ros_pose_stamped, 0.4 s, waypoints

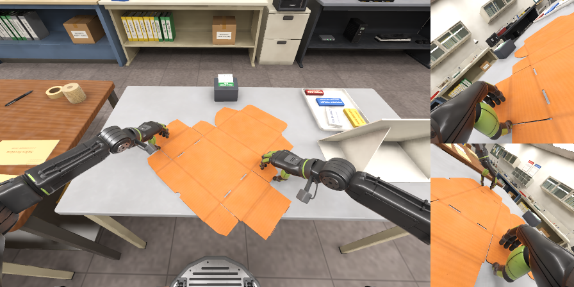R 435 -196 801, 19 16 -97, 71 66 25, 40, tips 15 21 124, 21 77 125, 4 76 125, -12 77 122, -28 79 109. L 580 218 802, 23 -10 -97, -88 39 -25, 43, tips 15 -18 124, 21 -76 125, 4 -76 125, -12 -77 122, -28 -79 109. Base. Head 0 50. Camera 103 0 1363, 64 0 -77, 0 -100 0
right_pose: {position: {x: 0.4346, y: -0.1964, z: 0.8011}, orientation: {x: 0.397, y: 0.909, z: 0.112, w: 0.055}}
right_gripper: {position: 0.0404}
right_thumb: {thumb_x: 0.0152, thumb_y: 0.0209, thumb_z: 0.1240}
right_index: {index_x: 0.0209, index_y: 0.0766, index_z: 0.1253}
right_middle: {middle_x: 0.0041, middle_y: 0.0759, middle_z: 0.1252}
right_ring: {ring_x: -0.0124, ring_y: 0.0769, ring_z: 0.1218}
right_little: {little_x: -0.0275, little_y: 0.0787, little_z: 0.1092}
left_pose: {position: {x: 0.5797, y: 0.2181, z: 0.8018}, orientation: {x: -0.541, y: 0.831, z: -0.107, w: 0.070}}
left_gripper: {position: 0.0428}
left_thumb: {thumb_x: 0.0146, thumb_y: -0.0185, thumb_z: 0.1239}
left_index: {index_x: 0.0210, index_y: -0.0761, index_z: 0.1252}
left_middle: {middle_x: 0.0041, middle_y: -0.0764, middle_z: 0.1252}
left_ring: {ring_x: -0.0124, ring_y: -0.0768, ring_z: 0.1217}
left_little: {little_x: -0.0276, little_y: -0.0788, little_z: 0.1092}
base: {forward: 0.0000, left: 0.0000, turn_left: 0.000}
head: {pan: 0.000, tilt: 0.874}

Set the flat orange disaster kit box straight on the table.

right_pose: {position: {x: 0.4287, y: -0.1964, z: 0.7985}, orientation: {x: 0.398, y: 0.909, z: 0.111, w: 0.053}}
right_gripper: {position: 0.0502}
right_thumb: {thumb_x: 0.0199, thumb_y: 0.0117, thumb_z: 0.1249}
right_index: {index_x: 0.0209, index_y: 0.0761, index_z: 0.1253}
right_ring: {ring_x: -0.0125, ring_y: 0.0775, ring_z: 0.1217}
right_little: {little_x: -0.0275, little_y: 0.0794, little_z: 0.1093}
left_pose: {position: {x: 0.5733, y: 0.2184, z: 0.7979}, orientation: {x: -0.541, y: 0.831, z: -0.106, w: 0.069}}
left_gripper: {position: 0.0516}
left_thumb: {thumb_x: 0.0184, thumb_y: -0.0095, thumb_z: 0.1249}
left_index: {index_x: 0.0210, index_y: -0.0758, index_z: 0.1253}
left_middle: {middle_x: 0.0041, middle_y: -0.0765, middle_z: 0.1249}
left_ring: {ring_x: -0.0125, ring_y: -0.0773, ring_z: 0.1217}
left_little: {little_x: -0.0274, little_y: -0.0794, little_z: 0.1093}
base: {forward: -0.0775, left: 0.0068, turn_left: -0.010}
head: {pan: 0.002, tilt: 0.873}
